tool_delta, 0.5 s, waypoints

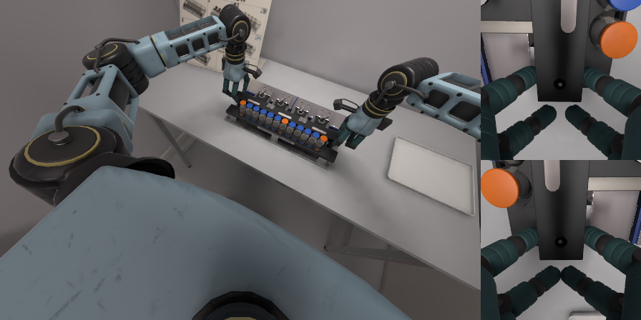R 334 440 288, 0 100 0, 52 0 86, 31, tips 18 -23 131, 19 24 131, -19 7 127, -19 -8 127. L -16 441 497, 0 100 0, -51 0 -86, 31, tips 18 23 131, 19 -25 132, -19 -12 128, -19 12 129. Base. Camera 549, 0 90 44, 100 0 0

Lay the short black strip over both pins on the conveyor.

R500499511500500499485t500509498i501485495m500503501r500497501 L500500511500499499484t500487496i501522493m500508496r500491496 B500500500
